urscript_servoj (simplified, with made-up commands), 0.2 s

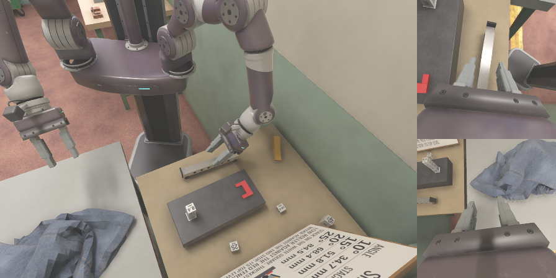R joints -9 4 28 115 110 18 50, 481 -53 205, 55 38 -74, 56 -83 -1, 46. L joints 49 34 25 100 49 51 25, 363 342 74, 27 -58 -77, -90 -43 1, 46. Torso joints 683. Base. Camera 749 323 701, -59 -1 -81, -6 100 4
right: servoj([-0.1646, 0.0725, 0.4913, 2.0039, 1.9197, 0.3102, 0.8780])
right: rq_move(131)
left: servoj([0.8621, 0.6012, 0.4363, 1.7484, 0.8503, 0.8921, 0.4290])
left: rq_move(131)
set_torso([0.683])
set_base([0.000, 0.000, 0.0000])

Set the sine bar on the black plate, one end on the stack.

left: servoj([0.8404, 0.6406, 0.4660, 1.7283, 0.9015, 0.8531, 0.3842])
set_base([0.000, 0.000, -0.0003])
